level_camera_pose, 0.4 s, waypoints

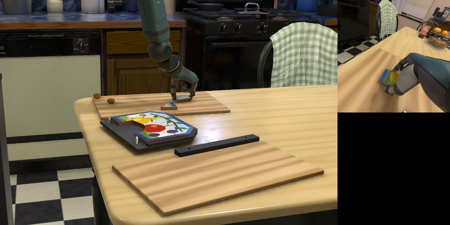R 58 426 1583, -11 92 38, 96 0 29, 28, tips 15 17 124, 15 76 125, 6 44 65. Base. Camera 1198, 1 29 96, 100 -2 0
R515606646489592538596500529028t500500500i500500500m500500500 B500500500

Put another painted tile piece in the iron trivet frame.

R515606646494600508579500562013t500514498i501486498m500501497
